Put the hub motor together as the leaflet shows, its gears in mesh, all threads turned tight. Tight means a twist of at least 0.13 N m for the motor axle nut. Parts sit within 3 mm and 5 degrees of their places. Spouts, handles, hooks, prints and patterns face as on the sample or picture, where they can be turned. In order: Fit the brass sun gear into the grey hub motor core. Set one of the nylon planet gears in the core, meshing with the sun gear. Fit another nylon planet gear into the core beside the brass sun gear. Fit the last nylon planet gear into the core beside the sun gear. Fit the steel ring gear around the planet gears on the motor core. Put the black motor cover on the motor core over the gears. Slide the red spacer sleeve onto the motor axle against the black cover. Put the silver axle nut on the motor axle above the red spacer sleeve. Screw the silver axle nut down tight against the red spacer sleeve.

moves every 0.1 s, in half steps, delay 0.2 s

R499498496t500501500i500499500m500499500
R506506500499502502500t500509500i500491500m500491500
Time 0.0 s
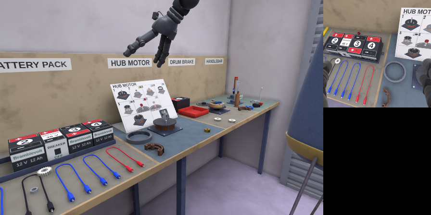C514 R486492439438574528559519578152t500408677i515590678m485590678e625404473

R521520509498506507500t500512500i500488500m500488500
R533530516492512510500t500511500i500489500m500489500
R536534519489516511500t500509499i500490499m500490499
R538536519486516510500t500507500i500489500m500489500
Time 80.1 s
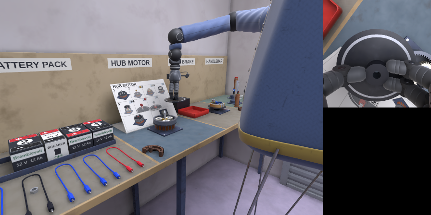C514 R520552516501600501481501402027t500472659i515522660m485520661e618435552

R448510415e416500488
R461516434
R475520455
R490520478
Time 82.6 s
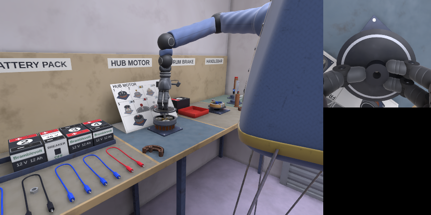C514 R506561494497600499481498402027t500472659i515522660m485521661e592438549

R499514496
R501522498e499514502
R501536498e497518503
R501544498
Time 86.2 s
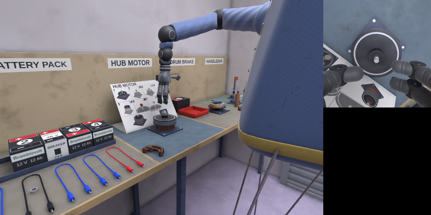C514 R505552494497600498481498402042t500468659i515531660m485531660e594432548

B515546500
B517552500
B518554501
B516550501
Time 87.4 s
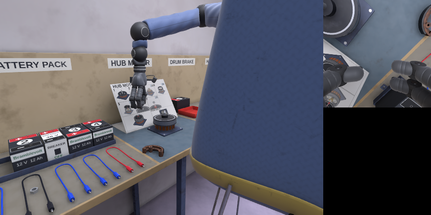C514 R474552471497600498481498402042t500468659i515531660m485531660e563432525

hold
hold
hold
hold
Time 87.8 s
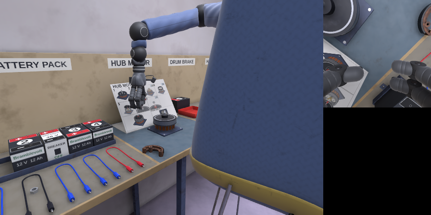C514 R473552470497600498482498402042t500468659i515531660m485531660e562432525

R479490493t500504500i500496500m500497500
R454484490t500506500i500495500m500495500
R424488486504504505500i500494500
R404496483508510514500m500495500
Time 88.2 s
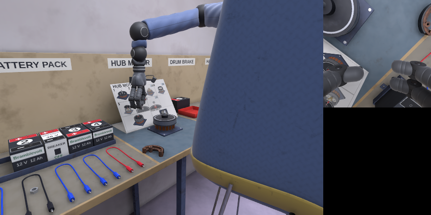C514 R472552470497600498481498402041t500468659i515531660m485531660e561432524

R395502479512514522500t500499499i500498499m500499500e435506482
R393504479514518527500t500500499i500499500m500498500e439510483
R393506479513520534500i500498499e443516482
R393508479511520534500t500503499i500495499m500496499e446522484
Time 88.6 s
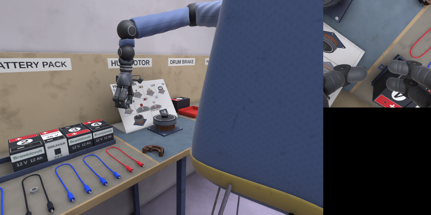C514 R452551468489599504475501403030t500473659i515525660m485526660e546431520

R393508481506518531500t500501500i500499500m500499500e445526482
R391510480503518526500t500501501
R389510481498518515500i500502501
R389510482493518504500
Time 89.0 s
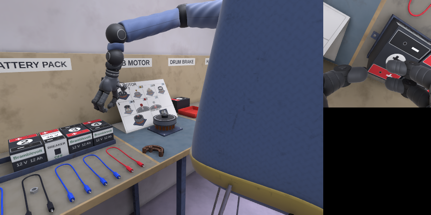C514 R429553465469594514461501408026t500474658i515522659m485523660e532434516

R388512483490518494500i500501500e410522450
R387516481488518487500e398522437
R385518482486520481500e387526421
R390524484488520478500
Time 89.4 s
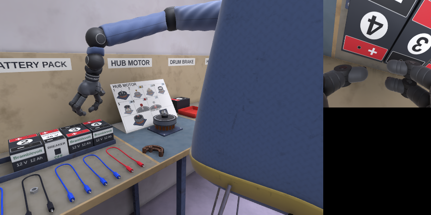C514 R404557462469594515449496414027t500474659i515524660m485524660e514439507

R401528486492518477500
R407530486494516479500
R415542484496518486500
R417556485501518498500
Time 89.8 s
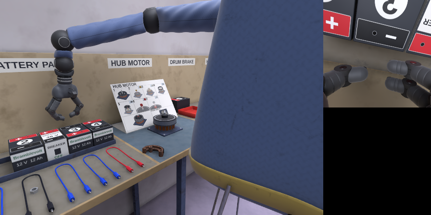C514 R381562459486599509437498423028t500474659i515524660m485524660e489445488

R437566488503516503500
R461570492504514505500e464560450
R482558496e479542470
R496538499503504503500e488530485
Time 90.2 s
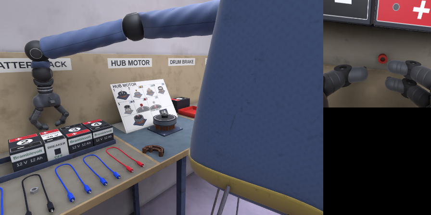C514 R364574456494600508427501431028t500474659i515524660m485524660e472457468

R502518499
hold
hold
hold
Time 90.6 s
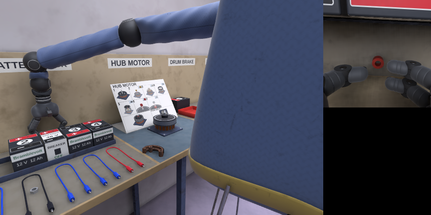C514 R361583456493599509424500435028t500474659i515524660m485524660e470463464

R499514498
R498532499498500501500
R499538496
R499530498499500498500t500505500i500496500m500496500
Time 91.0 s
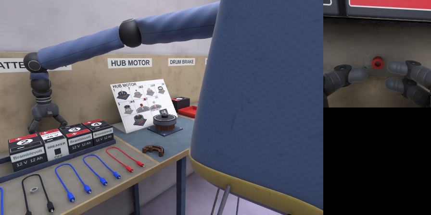C514 R361585456492599509424500434028t500474659i515524660m485524660e469464464

R501520498i500495500m500495500
R501510496500500500500t500505500i500495500
Rt500503500i500495500m500495500
Rt500503500i500495500m500495500
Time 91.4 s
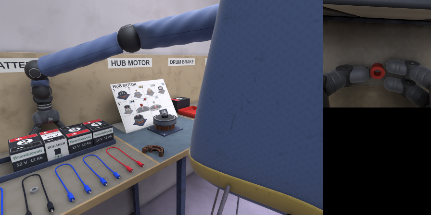C514 R361592456493599508424500434022t500478659i515522660m485521660e468469462

Rt500503500i500495500
Rt500500499i500495500m500500501
Ri500499500m500500499
Rt500501498i500499499m500499499
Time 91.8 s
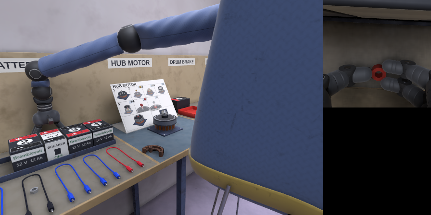C514 R361593456493599508424500435014t500481659i515517660m485517660e468469462

R507500494498500499500i500500499
R509498489495500495500t500502500m500498500
R511498487494500493500
R510498485492500494500i500499500
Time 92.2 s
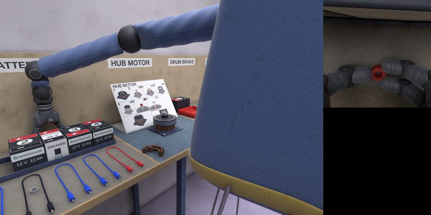C514 R361593456493600507424500435014t500480658i515516660m485517660e469469463

R511498487492500494500
R510500491494500493500
R506500492
hold
